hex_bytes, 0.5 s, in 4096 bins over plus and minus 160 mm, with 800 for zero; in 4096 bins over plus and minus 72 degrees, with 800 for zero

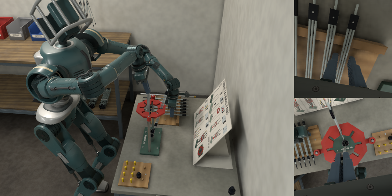R -11 813 1213, 26 96 -3, -13 0 -99, 4. L 128 1120 1416, 0 100 0, -13 0 -99, 21. Base. Camera 1149, -1 58 82, 100 2 0

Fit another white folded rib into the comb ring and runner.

76D7FB7DB8018507F2FFF8047FA808800800800FF3800800800
